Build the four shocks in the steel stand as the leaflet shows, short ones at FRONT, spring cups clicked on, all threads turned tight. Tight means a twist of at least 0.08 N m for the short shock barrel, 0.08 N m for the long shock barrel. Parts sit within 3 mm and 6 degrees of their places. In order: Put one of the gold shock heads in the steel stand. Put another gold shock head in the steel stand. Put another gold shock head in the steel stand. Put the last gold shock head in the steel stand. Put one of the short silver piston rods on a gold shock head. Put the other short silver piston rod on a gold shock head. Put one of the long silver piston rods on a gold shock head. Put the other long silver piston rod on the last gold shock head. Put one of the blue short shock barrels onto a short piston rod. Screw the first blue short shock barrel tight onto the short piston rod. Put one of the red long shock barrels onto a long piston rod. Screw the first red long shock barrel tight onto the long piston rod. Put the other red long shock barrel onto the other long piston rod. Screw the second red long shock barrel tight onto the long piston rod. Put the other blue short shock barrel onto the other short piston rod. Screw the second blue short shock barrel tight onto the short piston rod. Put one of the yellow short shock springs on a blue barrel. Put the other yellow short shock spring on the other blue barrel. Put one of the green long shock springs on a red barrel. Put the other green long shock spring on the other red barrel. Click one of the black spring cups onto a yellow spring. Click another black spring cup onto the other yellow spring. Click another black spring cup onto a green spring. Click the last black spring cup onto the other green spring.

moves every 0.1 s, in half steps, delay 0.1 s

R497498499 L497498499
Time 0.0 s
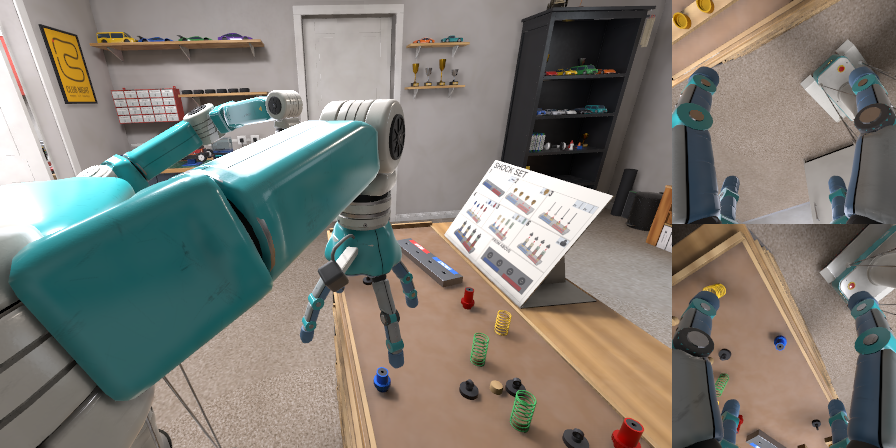C522 R501561327500600500461499592126t500427623i572500623m500572623r428500623e462520268 L465553452501600500538500408126t500573623i573500623m500427623r427500623e402512486

R497492499 L497492499
R497476499e506500500 L497476499e506500504
R498460501e508490499 L497458499e508492506
R498450501e509480501 L497450499e507480502
R497446499e508478504 L497446499e506474498
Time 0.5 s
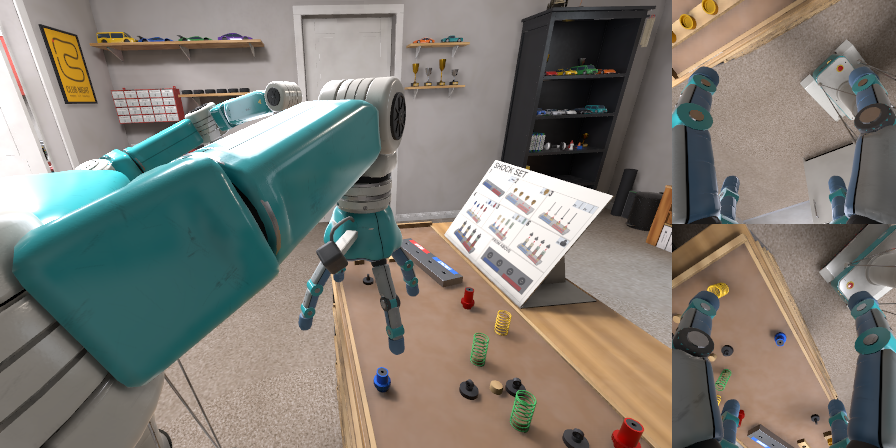C522 R501555327500600501462499592126t500427623i572500623m500572623r428500623e463519268 L465547452501600500538500408126t500573623i573500623m500427623r427500623e403511487

R497452499e505478503 L497452499e506474498
R498460501e505478503 L499460498e504476501
R500466500e504478501 L500468500e505478503
R500478500e504486499 L498478501e505486503
Re504500499 Le503500503
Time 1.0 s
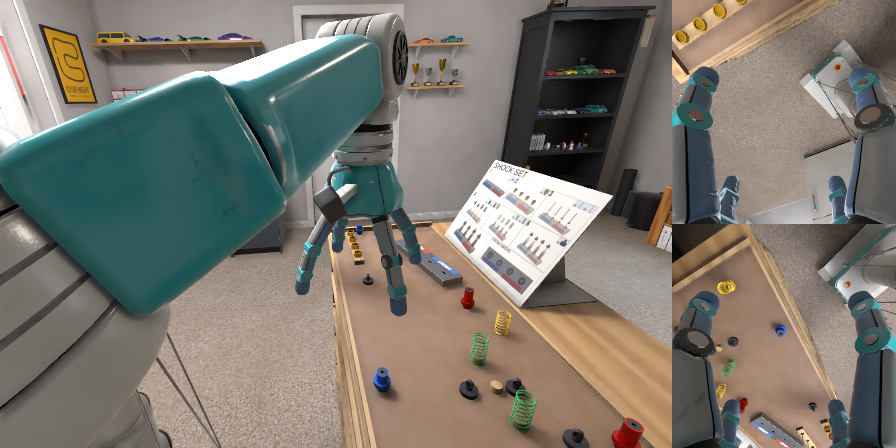C522 R502544327500600500462500592126t500427623i572500623m500572623r428500623e465513269 L465536452501600500538500408126t500573623i573500623m500427623r427500623e405504486

R497498499
hold
hold
hold
B500500503
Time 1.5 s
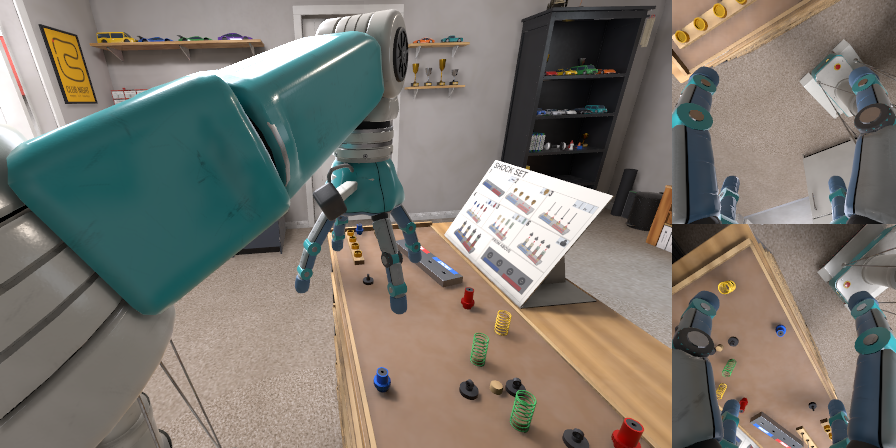C522 R501544327500600500461500592126t500427623i572500623m500572623r428500623e465513269 L465536452501600500538500408126t500573623i573500623m500427623r427500623e405504487

B500500513
B499500528
R497496503 B498501541
B498502552
L498498501 B498504562
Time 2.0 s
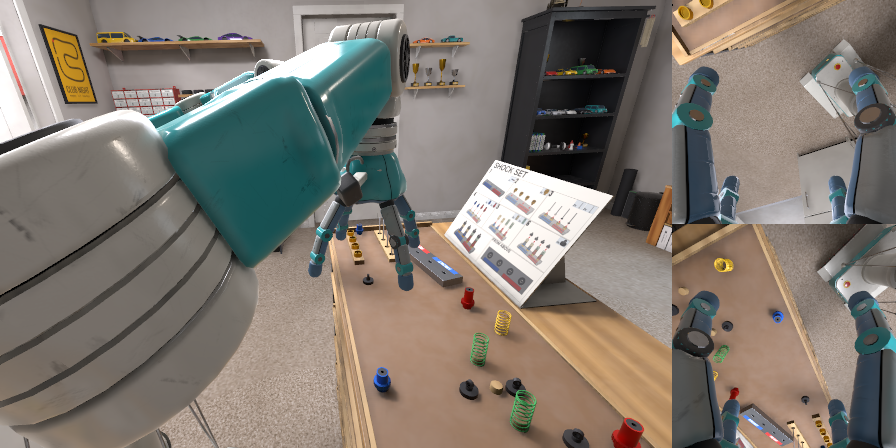C522 R505543338500600500454500589126t500427623i572500623m500572623r428500623e472513275 L457536459501600500546500411126t500573623i573500623m500427623r427500623e397504488

B498505569
R501498502 L499498503 B497507574
B497510574
B498513573
R498498501 B499515571
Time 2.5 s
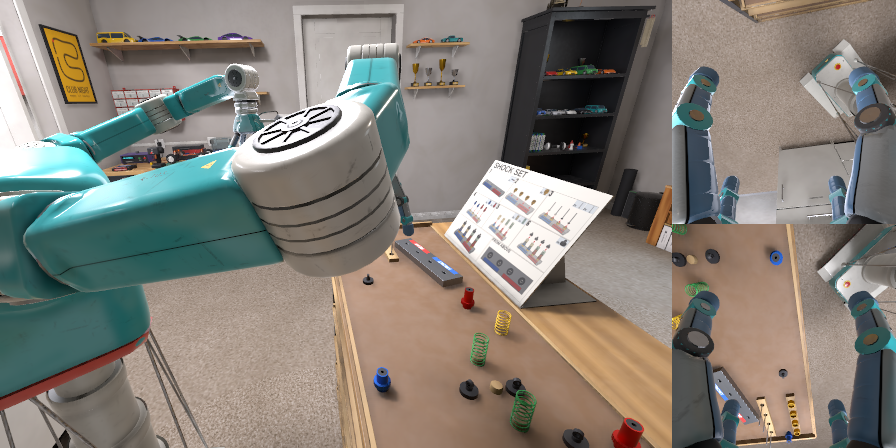C522 R509544370500600500433500574126t500427623i572500623m500572623r428500623e492513301 L433536477501600500567500425126t500573623i573500623m500427623r427500623e368504490

B500517562
B500520549
B500522534
R500496494 L501496496 B501524520
B501525509
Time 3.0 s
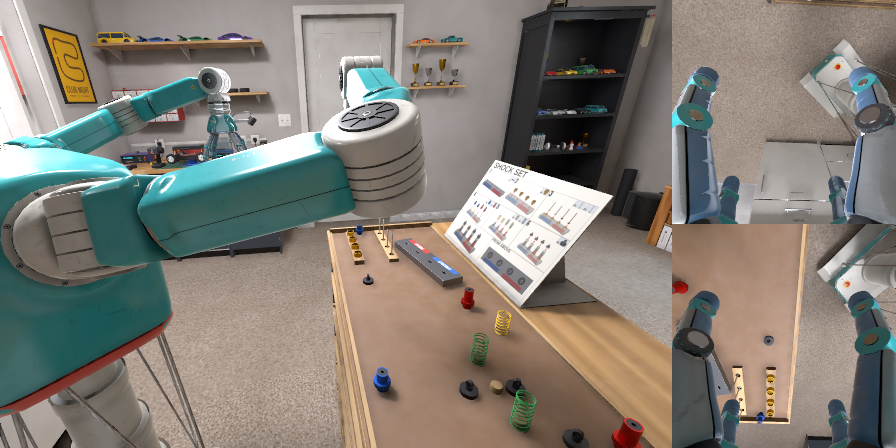C522 R508544398500600500420500560126t500427623i572500623m500572623r428500623e506513329 L412536487501600500580500440126t500573623i573500623m500427623r427500623e342504486

L499496498
hold
hold
R499498496
hold
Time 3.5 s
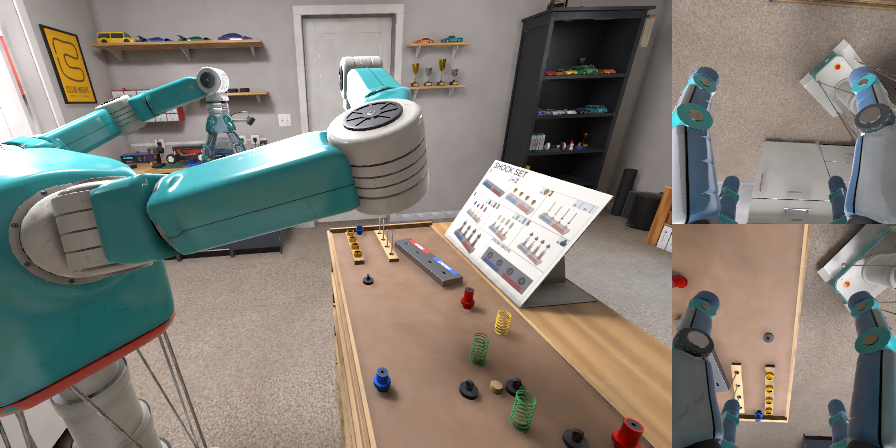C522 R508544398500600500420500560126t500427623i572500623m500572623r428500623e506513329 L412536487501600500580500440126t500573623i573500623m500427623r427500623e343504486

L499498498
hold
hold
hold
B501500500
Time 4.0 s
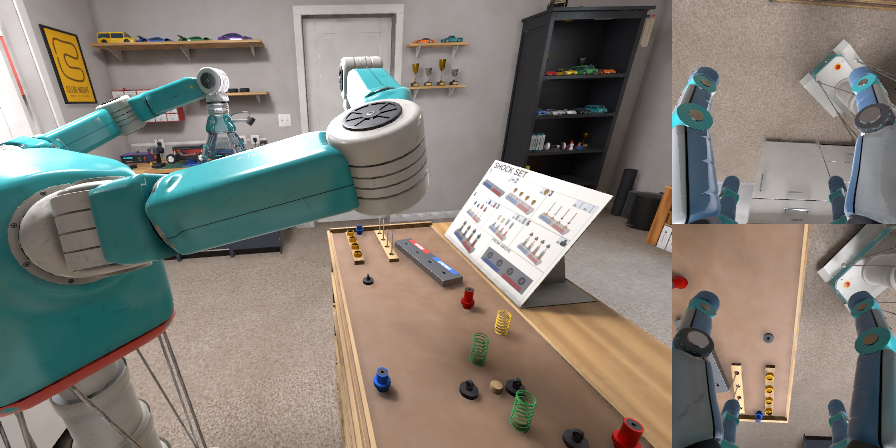C522 R508544397500600500420500560126t500427623i572500623m500572623r428500623e506513329 L412536487501600500580500440126t500573623i573500623m500427623r427500623e343504486

B508500501
B519500504
B531500502
B543499493
B552499494
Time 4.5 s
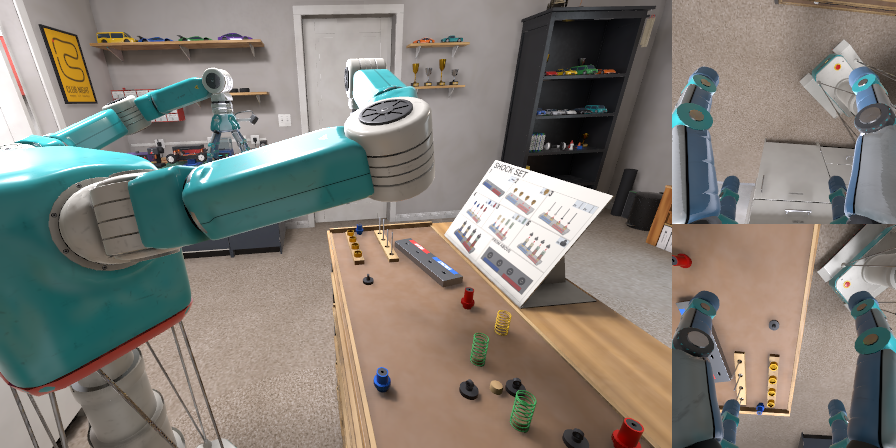C522 R512543410500600500418500558126t500427623i572500623m500572623r428500623e512513339 L415536497501600500582500442126t500573623i573500623m500427623r427500623e345504492

B558498496
B562498498
B562498500
B559498502
B554498502
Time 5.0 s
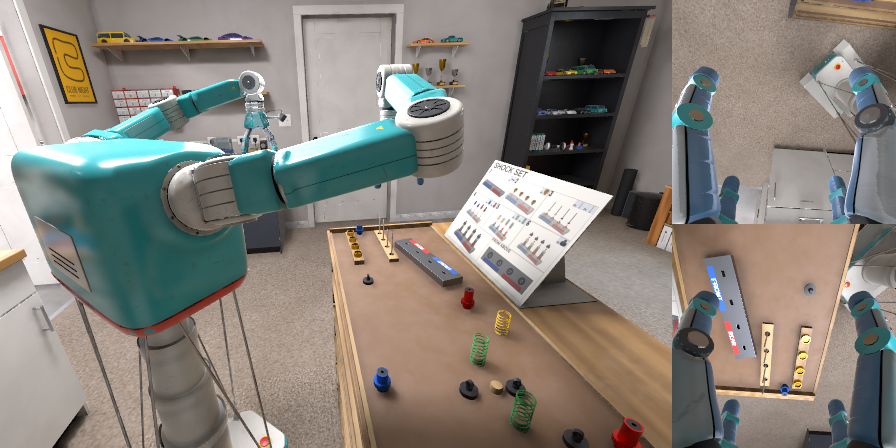C522 R531544437500600500418500557126t500427623i572500623m500572623r428500623e530513366 L433536523500600500582500443126t500573623i573500623m500427623r427500623e362504517

B546498503
B535499503
B522499503
hold
hold
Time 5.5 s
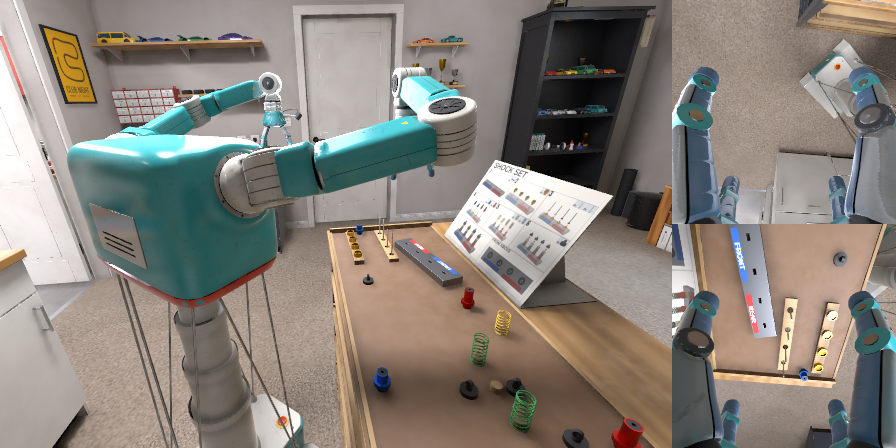C522 R542544454499600500417500556126t500427623i572500623m500572623r428500623e543513385 L442536539500600500583500444126t500573623i573500623m500427623r427500623e373504534

hold
hold
R499500503500496500500t500501500i499500500m500499500r501500500 L494500502 B500500500
R487508500500476500500t500509500i491500500m500491500r509500500 L463496497e460486505
R474520498500456500500t500512500i488500500m500488500r512500500 L429494496498500501500e429482509
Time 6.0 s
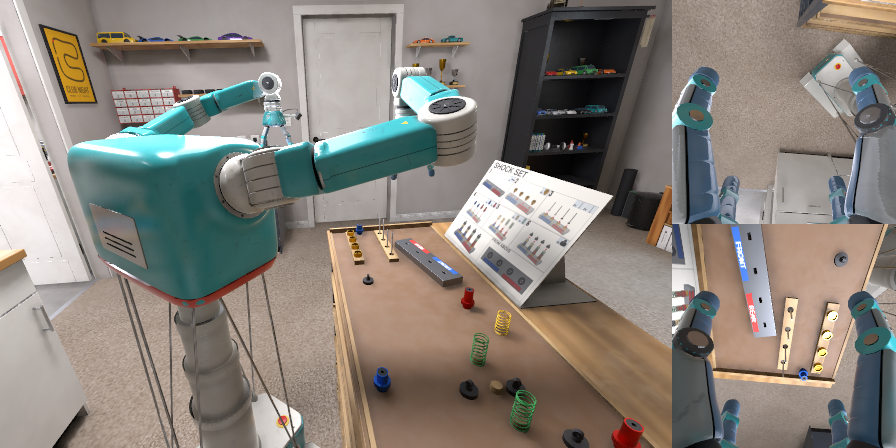C522 R542544454500600500415500553126t500428623i571500623m500571623r429500623e543513385 L441536539500600500582500443126t500573623i573500623m500427623r427500623e373504535

R460544501499446498500t500511500i489500500m500489500r511500500 L412494496
R455566504500446500500t500508499i490500499m500490499r510500499 L414498495
R451582506500444500500t500506500i489500500m500489500r511500500 L417498496
R449588504500444500500t500505500i489500500m500489500r511500500 L417496496
R444588504500446500500t500505500i488500500m500488500r512500500 L413496497
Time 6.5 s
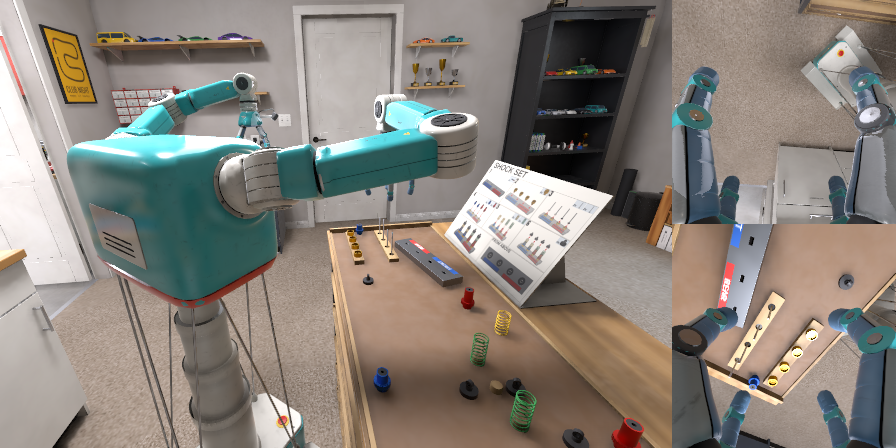C522 R530561455500600500400500505096t500444623i553500623m500553623r447500623e544519385 L419536538500600500583500444126t500573623i573500623m500427623r427500623e351502537

R444588504500446500500t500507500i489500500m500489500r511500500 L415496497
R446588503500446500500t500508500i489500500m500489500r511500500 L415496497
R449588504501446502500t500509500i488500500m500488500r512500500 L417496496
R449584504501444502500t500508500i488500500m500488500r512500500 L415496497
R455578504502444499500t500509500i488500500m500488500r512500500 L419496497
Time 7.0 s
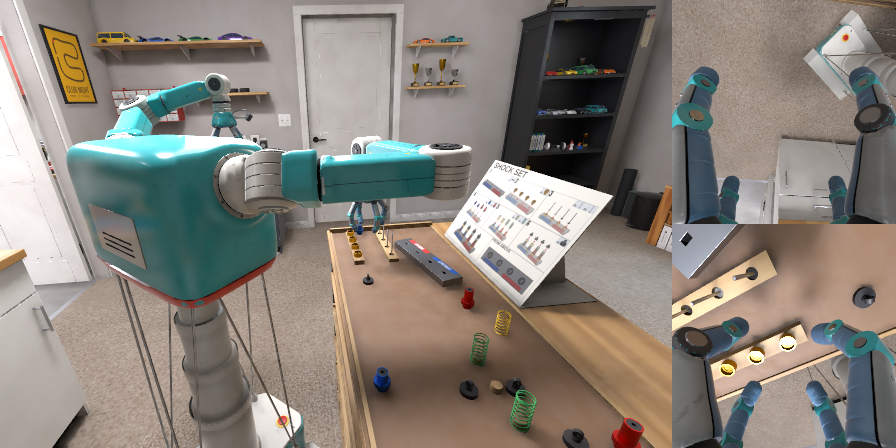C522 R515588457500600499413499450065t500456623i535500624m500535624r465500624e545534392 L393536538500600500583500444126t500573623i573500623m500427623r427500623e325503532

R469562502502446499500t500512500i494500500m500494500r506500500 L450498496
R481544500500450500500t500512500i495500500m500495500r505500500 L482498497
R494522500500468500500t500504499i497500499m500497499r503500499
R498504501500488500500t500509497i484500494m500484494r516500494
R499496498t500504500i499500500m500499500r501500500
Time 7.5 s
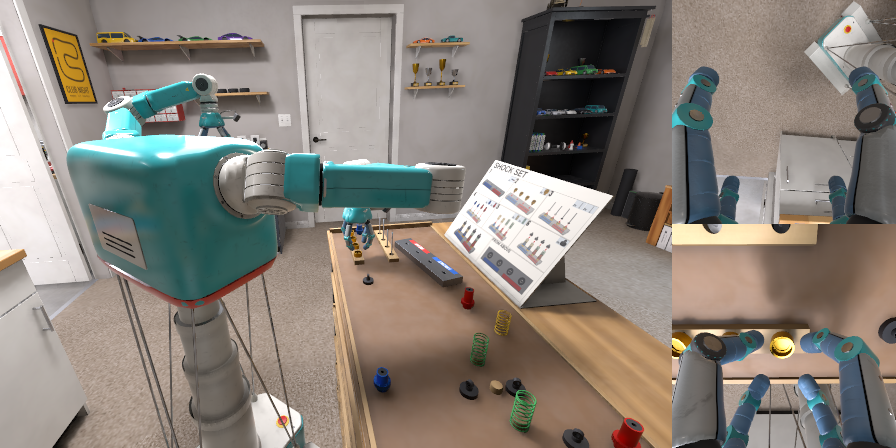C522 R510599457500600500436500424045t500468623i527500623m500527623r473500623e544540394 L387536538500600500582500443126t500573623i573500623m500427623r427500623e319504529

Rt500508498i491500497m500491497r509500497
Rt500516494i482500491m500482491r518500491
Rt500499501i506500502m500506502r494500502
L499496498
R499494498t500491504 L499494498
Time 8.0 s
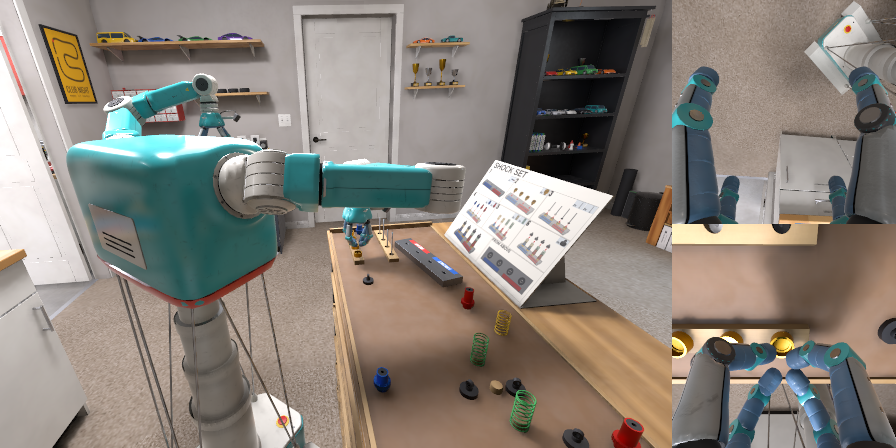C522 R510598457500600500435500424030t500476622i520500621m500520621r480500621e544540394 L387536538500600500583500444126t500573623i573500623m500427623r427500623e319503529

hold
hold
Ri501500500m500501500r499500500
hold
R498506501
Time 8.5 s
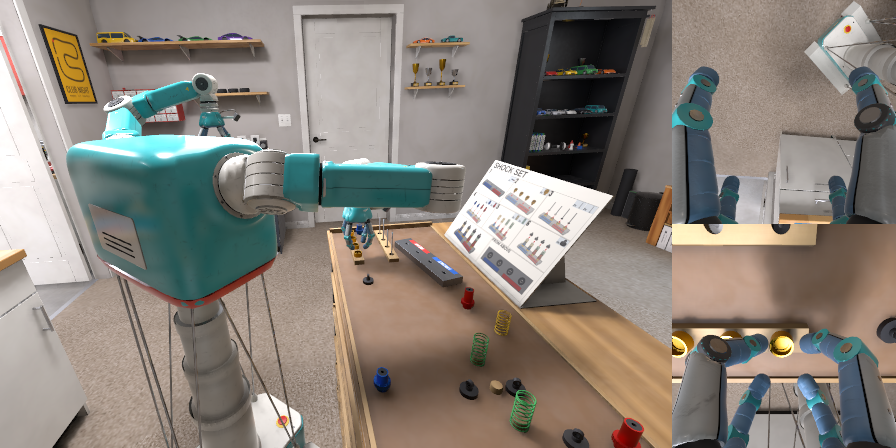C522 R510598457500600500435500424040t500473623i527500623m500527623r473500623e544539394 L387535538500600500583500444126t500573623i573500623m500427623r427500623e319503529

R497524503
R499534503
R500532500e499510503
R497522499e499506503
hold
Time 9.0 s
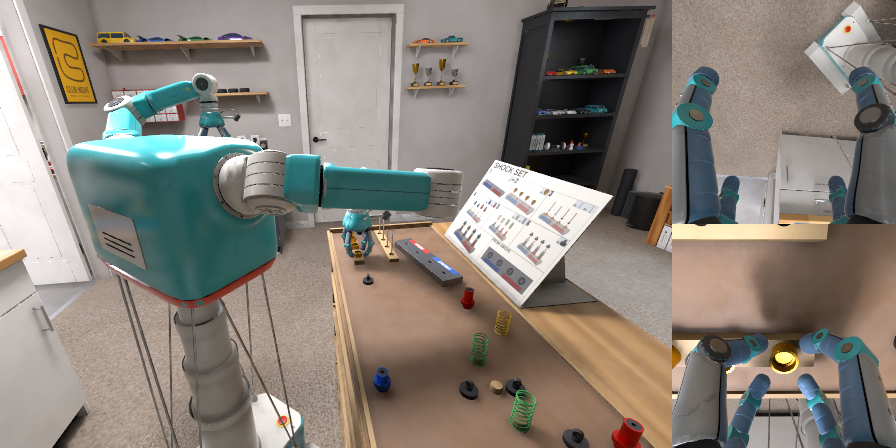C522 R510605458500600500435500424040t500473623i527500623m500527623r473500623e544542395 L387535538500600500583500444126t500573623i573500623m500427623r427500623e319503529

R499500498
hold
hold
Rt500505500i495500500m500495500r505500500
hold
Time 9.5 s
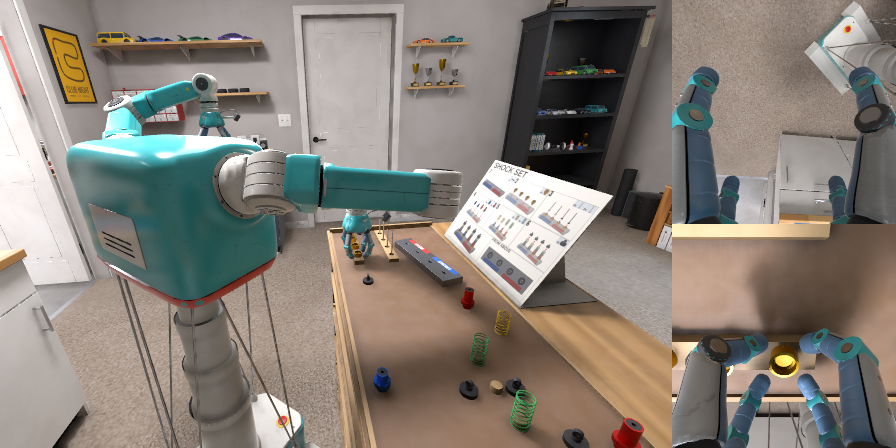C522 R510606458500600500435500424040t500473623i527500623m500527623r473500623e544543395 L387535538500600500583500444126t500573623i573500623m500427623r427500623e319503529

Rt500505500i495500500m500495500r505500500
Rt500505500i494500500m500494500r506500500
Rt500505500i494500500m500494500r506500500
Rt500504499i494500498m500494498r506500498
Rt500502500i498500500m500498500r502500500
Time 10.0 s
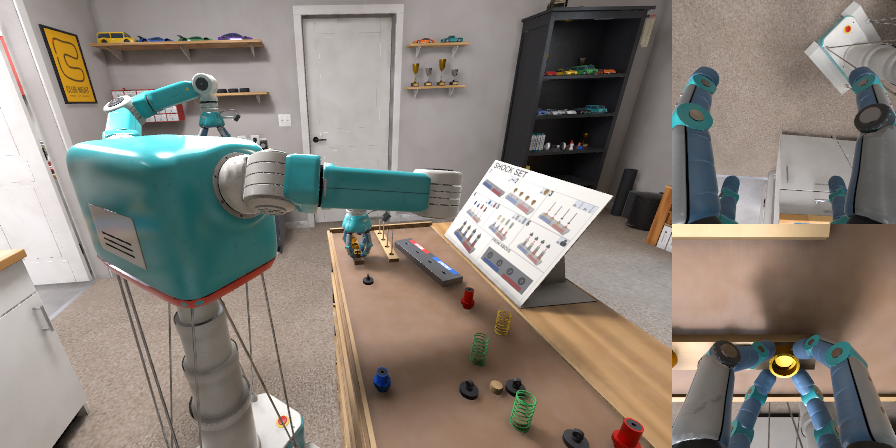C522 R510606458500600500435500424024t500482623i519500623m500518623r482500623e544543395 L387535538500600500583500444126t500573623i573500623m500427623r427500623e319503529

Rt500505498i493500497m500493497r507500497
Rt500508496i488500494m500488494r512500494
Rt500510495i485500493m500485493r514500493
R500482500t500508496i487500494m500488494r512500494
R500452500t500508496i487500494m500487494r513500494
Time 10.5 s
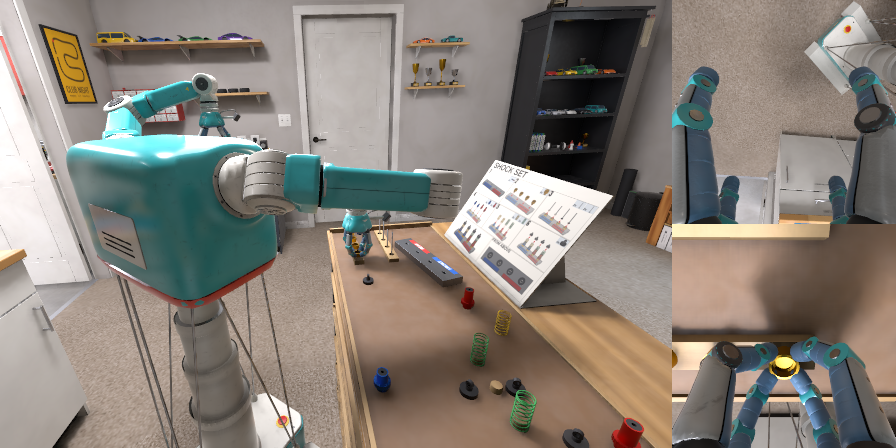C522 R510606458500600500435500424019t500483622i517500622m500516622r484500622e544543395 L387535538500600500583500444126t500573623i573500623m500427623r427500623e319503529

R515440489500498500500t500509496
R544448473500494500500i486500494
R568462458500492500500i486500493m500486493
R579474453500492500500
R585480451500492500500m500487494
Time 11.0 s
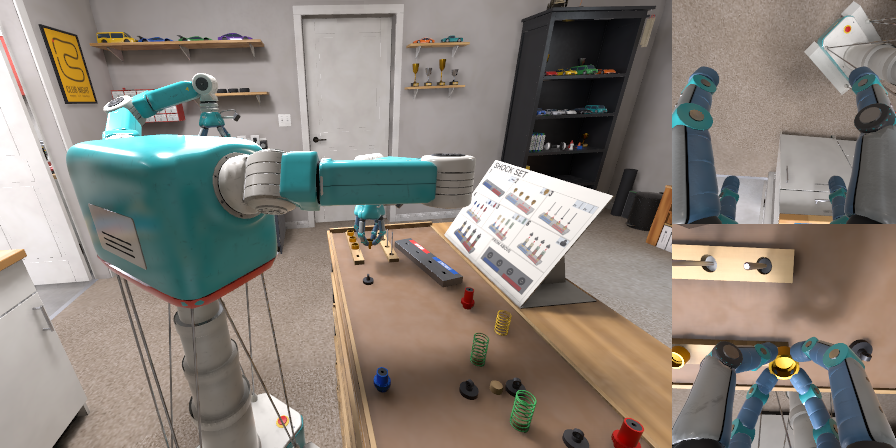C522 R521594451500600500439500421019t500484623i516500623m500516622r484500622e545534386 L387535537500600500583500444126t500573623i573500623m500427623r427500623e319503529

R587482450500492500500i487500494m500488494
R585488451500492500500
R585498451500492500500t500508496i488500494r512500494
R585506451500492500500m500488495r512500495
R585510451500492500500r511500495
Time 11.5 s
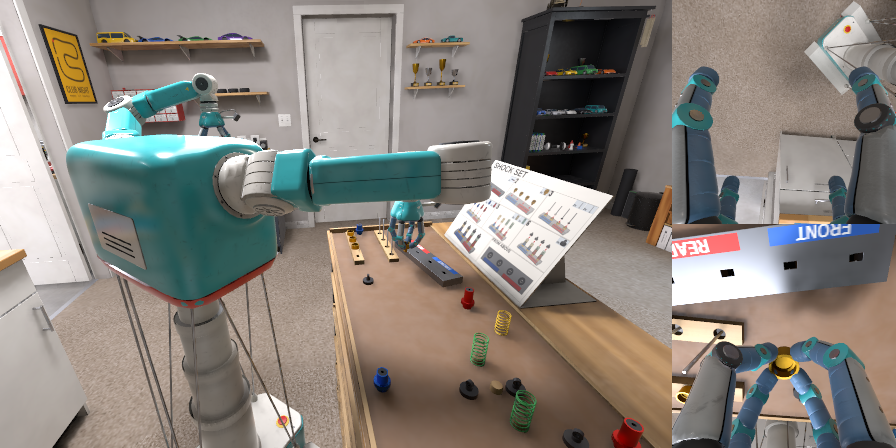C522 R544591438500600500445500417019t500484622i516500623m500516622r484500622e543527368 L387535537500600500583500444126t500573623i573500623m500427623r427500623e319503529

R581512452500492500500
R575512454499490498500
R559514463499490498500
R539520477500492500500t500507497i489500495m500489495
R521516487500494500500r510500495
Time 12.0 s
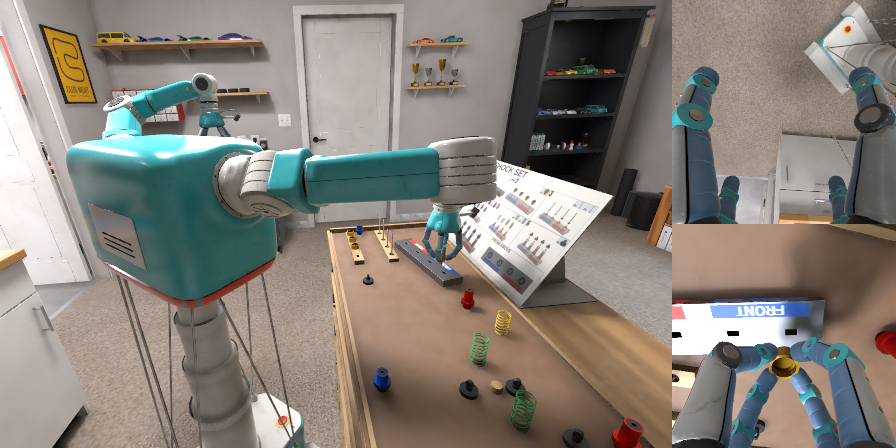C522 R563596427500600500452500412019t500484622i516500623m500516623r484500623e541525361 L387535537500600500583500444126t500573623i573500623m500427623r427500623e319503529

R506506494
Ri490500495m500490495
hold
R500498500t500506497i490500496r509500496
R500500500
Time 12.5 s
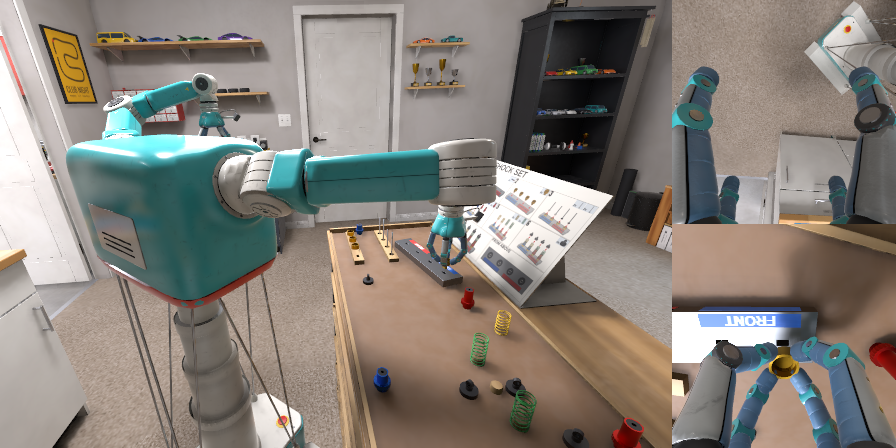C522 R565597426500600500454500411020t500483623i517500623m500516623r484500622e541525361 L387535538500600500583500444126t500573623i573500623m500427623r427500623e319503529

R498504501t500507497i489500495r510500496
R497508499
R497508499
R498508501
R498508501
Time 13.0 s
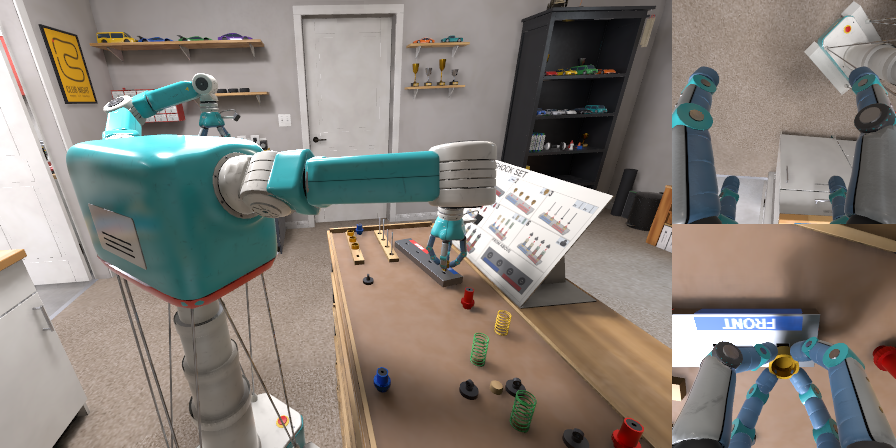C522 R565600426500600500454500411020t500483623i517500623m500516623r484500623e541526361 L387535538500600500583500444126t500573623i573500623m500427623r427500623e319503529

R497508499i490500496m500491496r509500496
R499508498
R500508500
R499510498t500506497i491500496m500492496r508500496
R497510499
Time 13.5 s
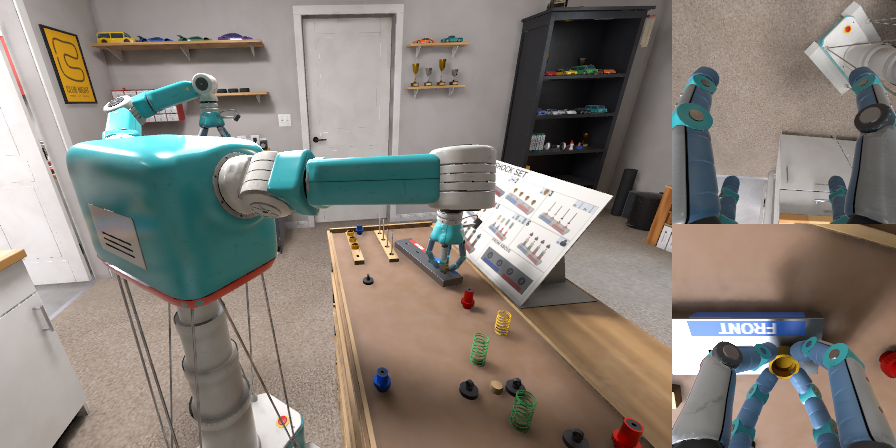C522 R565603427500600500454500411020t500483623i517500623m500516623r484500623e542528362 L387535538500600500583500444126t500573623i573500623m500427623r427500623e319503529

R497508499m500492497
R497506499m500491496
Rt500507497i489500495m500490496r510500496
Rt500508496i488500494m500489495
Rr511500495
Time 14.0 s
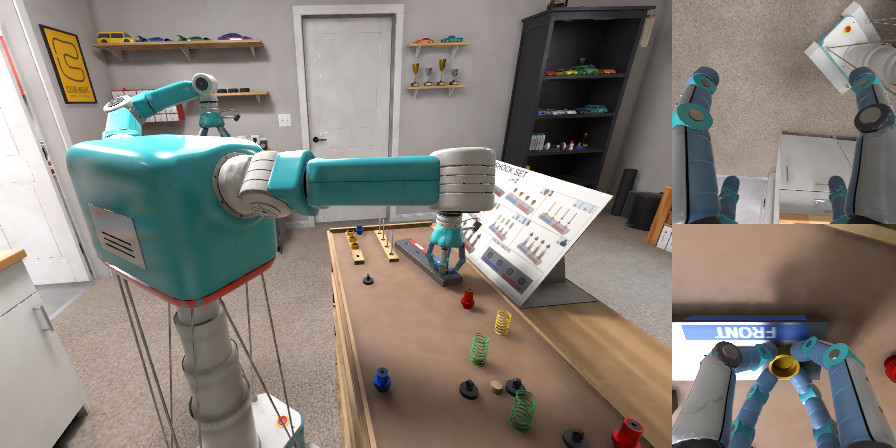C522 R565604427500600500454500411020t500483623i517500623m500516623r484500622e542529362 L387535538500600500583500444126t500573623i573500623m500427623r427500623e319503529

hold
Rt500504499i494500498m500494498r505500498
R499498498t500499500i500500501m500499500r500500501
R499496498t500498500i501500500m500501500r498500500
R499494498t500497500i503500500m500503500r497500500
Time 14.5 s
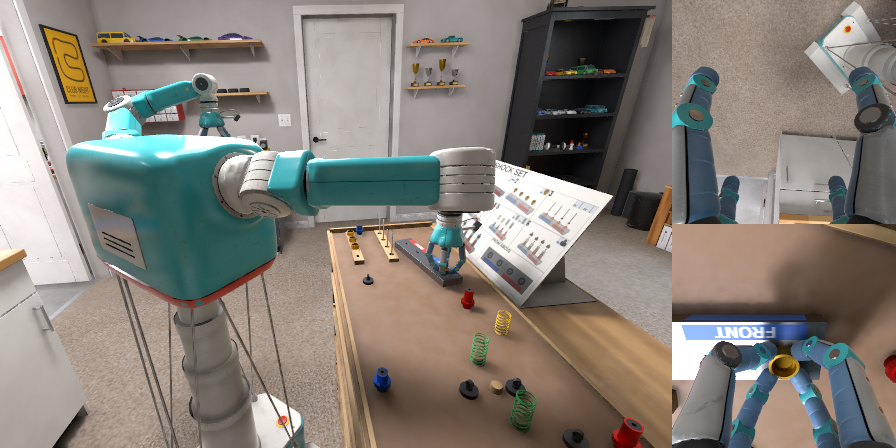C522 R565604426500600500454500411022t500482623i518500624m500517623r483500623e542529362 L387535538500600500583500444126t500573623i573500623m500427623r427500623e319503529

R497484499t500497499i504500499m500504499r496500499
R498466501t500493500i508500500m500508500r493500500
R487454511500502500500i507500500r493500500e499476504
R463450529500506500500e501480510
R441456545500508500500m500503500 Le497494497
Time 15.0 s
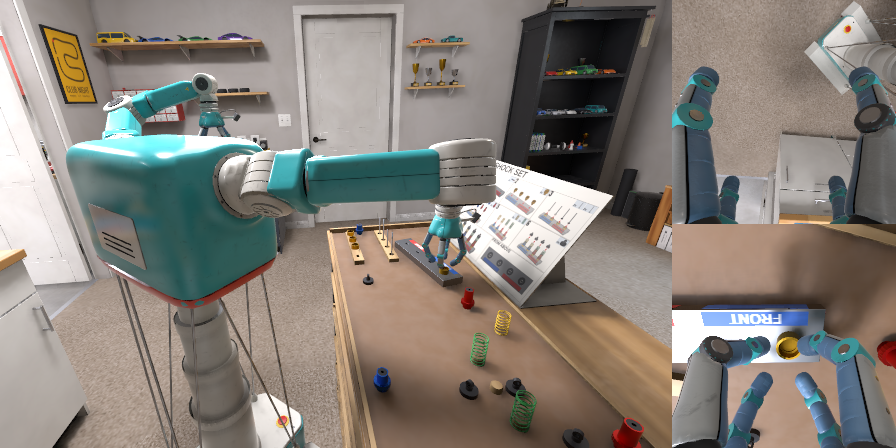C522 R563597428500600500453500412036t500475623i525500623m500524623r476500623e541526362 L387535537500600500583500444126t500573623i573500623m500427623r427500623e319503529

R430464555500508500500t500499500
R425468561500508500500m500501500
R422470562500508500500
R422474562500508500500
R422480562500508500500
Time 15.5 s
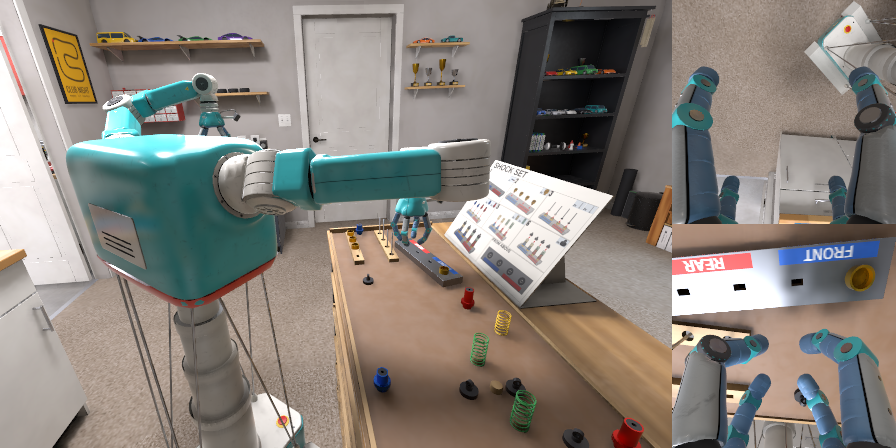C522 R543588444500600500446500416040t500474623i526500623m500526623r474500623e544526371 L387535538500600500583500444126t500573623i573500623m500427623r427500623e319502529

R420486563500508500500
R420494563500508500500
R419504561500508500500
R421516560501508502500
R425528559503508501500
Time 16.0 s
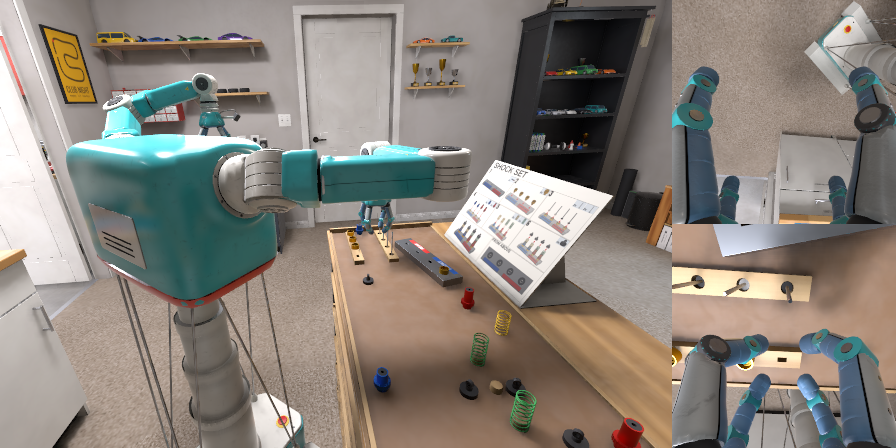C522 R522588461500600499440500420040t500473623i527500623m500526623r474500623e545532391 L387535538500600500583500444126t500573623i573500623m500427623r427500623e319502529

R429538553502508499500
R448548539500506500500
R474558517500504500500
R494556502
R501544497
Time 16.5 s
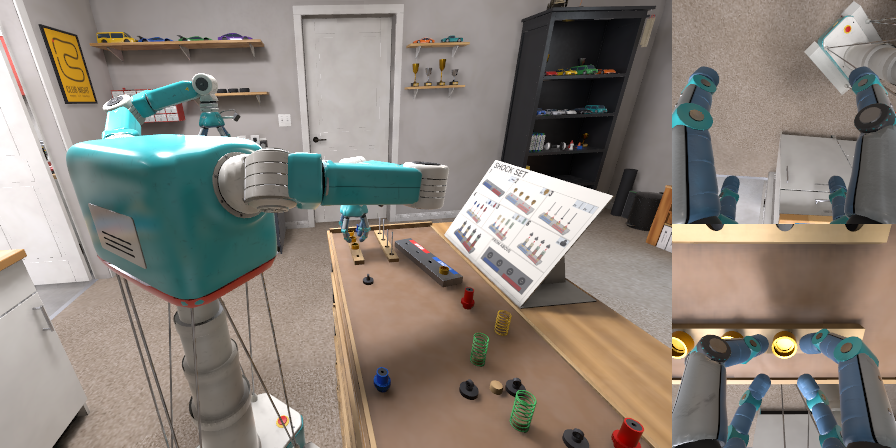C522 R509601471500600500435500424040t500473623i527500623m500526623r474500623e541542407 L387535538500600500583500444126t500573623i573500623m500427623r427500623e319503529

R499526498
hold
hold
hold
hold
Rt500503500i496500500m500496500r503500500
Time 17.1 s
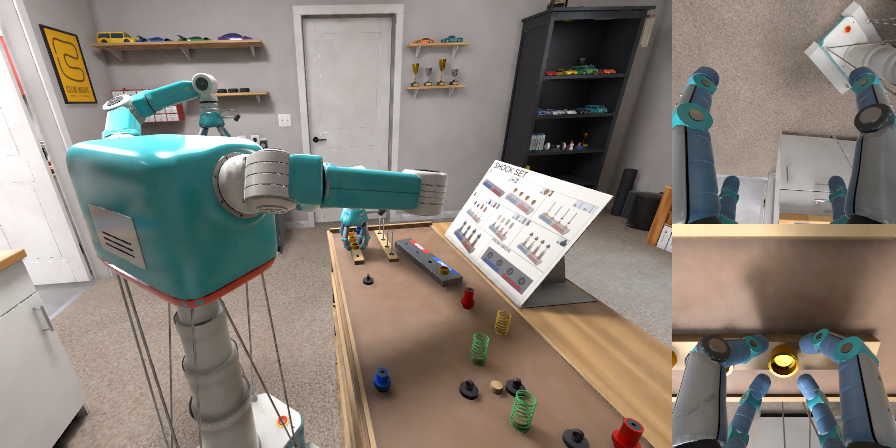C522 R509606471500600500435500424040t500473623i527500623m500526623r474500623e541546407 L387535538500600500583500444126t500573623i573500623m500427623r427500623e319503529

Rt500510500i495500500m500491500r509500500
Rt500505500i495500500m500496500r504500500
Rt500504500i495500500m500495500r505500500
Rt500503500i495500500m500496500r504500500
Rt500502499i497500499m500497499r503500499
Rt500506497i491500496m500491496r509500496
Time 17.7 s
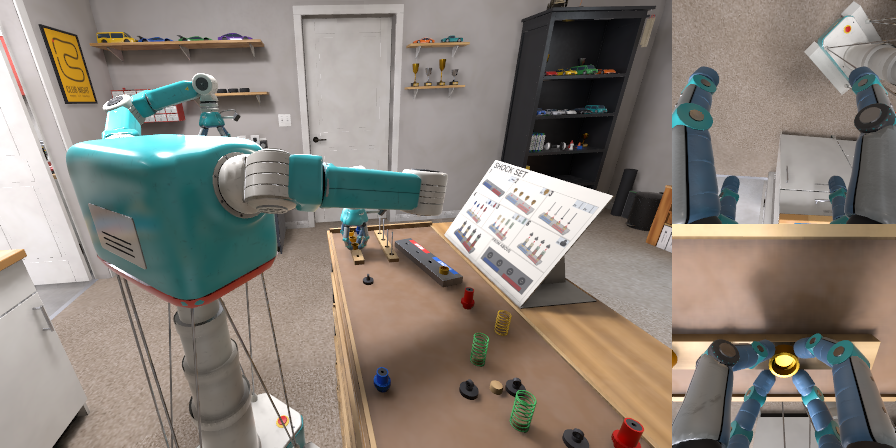C522 R509606471500600500435500424025t500481623i520500623m500519623r481500623e541546407 L387535538500600500583500444126t500573623i573500623m500427623r427500623e319503529

Rt500502500i496500499m500497499r503500499
Rt500505498i492500497m500493497r507500497
Rt500508497i488500495m500488495r511500495
R499494498t500509496i487500494m500487494r512500494
R499470498i487500494m500487494
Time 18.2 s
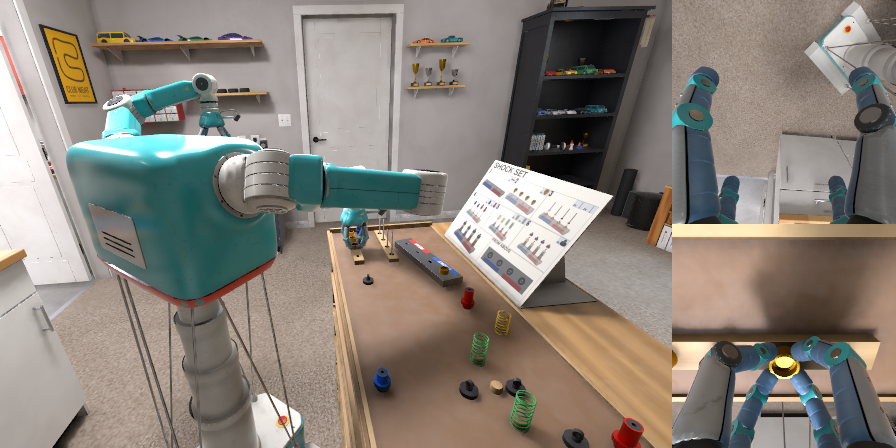C522 R509606471500600500435500424020t500483622i517500623m500517622r484500622e541546407 L387535538500600500583500444126t500573623i573500623m500427623r427500623e319503529

R503442497e506466498
R525430485500496500500r512500495e512454479
R551432470500494500500
R566436459500492500500
R575442454500492500500
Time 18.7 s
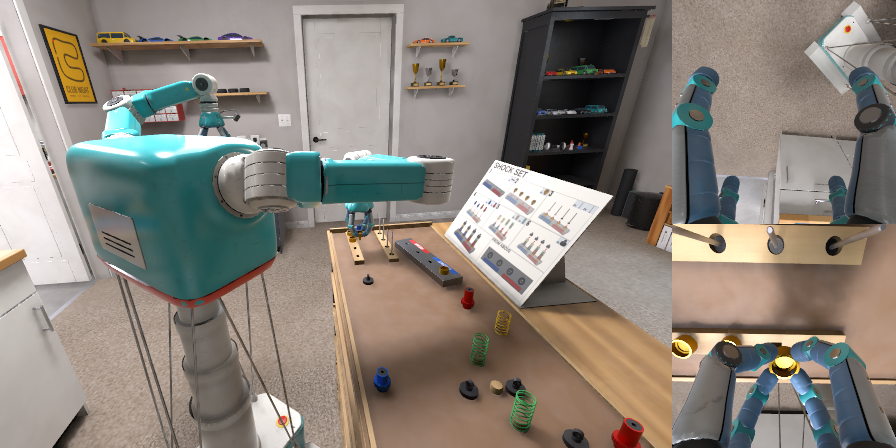C522 R514593468500600500437500422019t500484622i517500622m500516622r484500622e543537402 L387535538500600500583500444126t500573623i573500623m500427623r427500623e319503529

R579452453498492501500
R583464451498490501500
R585488451500490500500
R585512451500492500500
R581534452500492500500
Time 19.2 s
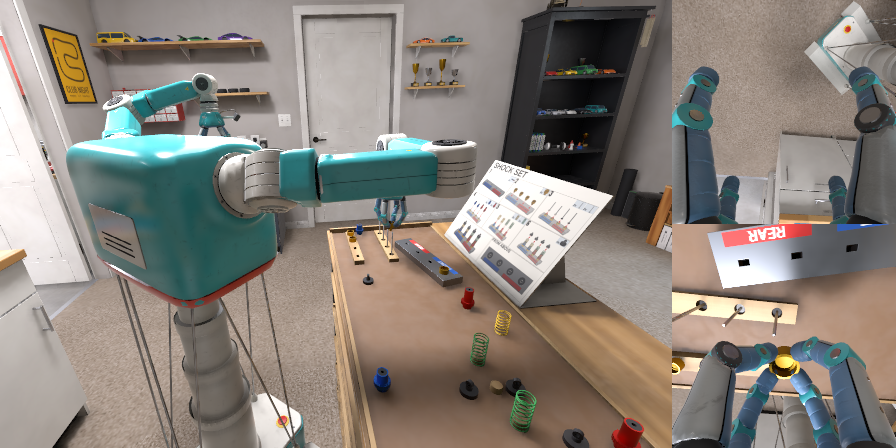C522 R536583455500600500444500417019t500484622i517500622m500516622r484500622e545528384 L387535538500600500583500444126t500573623i573500623m500427623r427500623e319503529

R577548453500492500500
R570552458500492500500
R563550462499492498500
R546542472499492498500
R526532483500492500500
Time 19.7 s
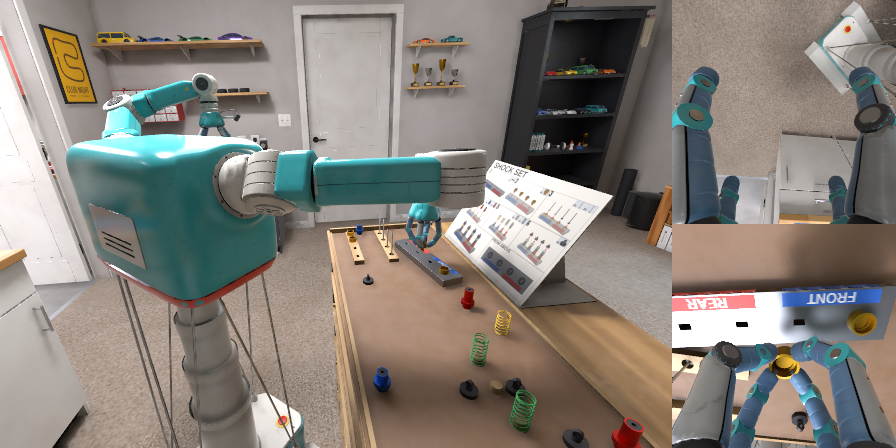C522 R556595444500600500451499413019t500484622i517500622m500516622r484500622e544531374 L387535537500600500583500444126t500573623i573500623m500427623r427500623e319503529

R510516492
hold
R497498499501500497500
hold
R499498498500500500500
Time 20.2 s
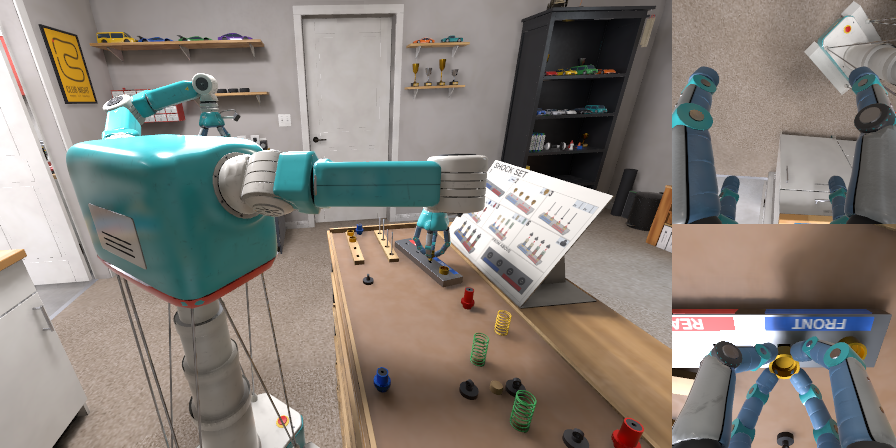C522 R560600442500600500454500411019t500484622i517500622m500516622r484500622e544532373 L387535538500600500583500444126t500573623i573500623m500427623r427500623e319503529

hold
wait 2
R500496500
hold
R500500500
R500506500
